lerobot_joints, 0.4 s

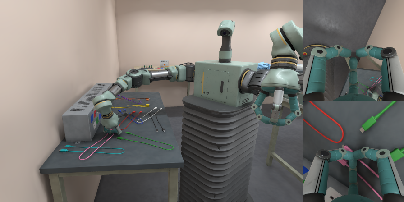R joints 90 24 -110 56 -129 129 125, 546 -304 8, -38 -31 -87, 68 54 -49, 0, tips 0 -6 131, 7 2 132, -7 2 131. L joints 133 73 -101 119 -129 125 20, 420 410 269, 36 13 -93, 87 32 38, 12, tips 0 14 132, 12 -7 132, -12 -7 133. Torso joints 273. Base. Camera 959 586 487, -57 -76 -30, -80 60 -2
{"right_j1.pos": 90.1, "right_j2.pos": 24.2, "right_j3.pos": -109.9, "right_j4.pos": 55.7, "right_j5.pos": -129.2, "right_j6.pos": 128.8, "right_j7.pos": 125.1, "right_grip.pos": 0, "right_thumb_x.pos": 0.0, "right_thumb_y.pos": -5.6, "right_thumb_z.pos": 131.3, "right_index_x.pos": 6.9, "right_index_y.pos": 2.3, "right_index_z.pos": 131.7, "right_middle_x.pos": -7.0, "right_middle_y.pos": 2.4, "right_middle_z.pos": 131.2, "left_j1.pos": 132.5, "left_j2.pos": 73.0, "left_j3.pos": -100.9, "left_j4.pos": 119.3, "left_j5.pos": -129.1, "left_j6.pos": 125.2, "left_j7.pos": 20.2, "left_grip.pos": 9, "left_thumb_x.pos": 0.0, "left_thumb_y.pos": 14.4, "left_thumb_z.pos": 132.5, "left_index_x.pos": 12.2, "left_index_y.pos": -7.1, "left_index_z.pos": 132.5, "left_middle_x.pos": -12.1, "left_middle_y.pos": -7.3, "left_middle_z.pos": 132.6, "t1.pos": 272.8, "forward.pos": 0.0, "left.pos": 0.0, "turn_left.pos": 0.0}

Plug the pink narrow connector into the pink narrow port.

{"right_j1.pos": 92.9, "right_j2.pos": 24.6, "right_j3.pos": -111.0, "right_j4.pos": 57.0, "right_j5.pos": -128.7, "right_j6.pos": 131.1, "right_j7.pos": 123.9, "right_grip.pos": 12, "right_thumb_x.pos": 0.0, "right_thumb_y.pos": 11.4, "right_thumb_z.pos": 117.2, "right_index_x.pos": -17.1, "right_index_y.pos": -9.7, "right_index_z.pos": 107.4, "right_middle_x.pos": 15.5, "right_middle_y.pos": -8.9, "right_middle_z.pos": 108.1, "left_j1.pos": 132.5, "left_j2.pos": 73.1, "left_j3.pos": -100.9, "left_j4.pos": 119.3, "left_j5.pos": -129.1, "left_j6.pos": 125.1, "left_j7.pos": 20.3, "left_grip.pos": 9, "left_thumb_x.pos": 0.0, "left_thumb_y.pos": 14.4, "left_thumb_z.pos": 132.6, "left_index_x.pos": 12.2, "left_index_y.pos": -7.3, "left_index_z.pos": 133.0, "left_middle_x.pos": -12.1, "left_middle_y.pos": -7.5, "left_middle_z.pos": 133.1, "t1.pos": 272.8, "forward.pos": 0.0, "left.pos": 0.0, "turn_left.pos": 0.0}
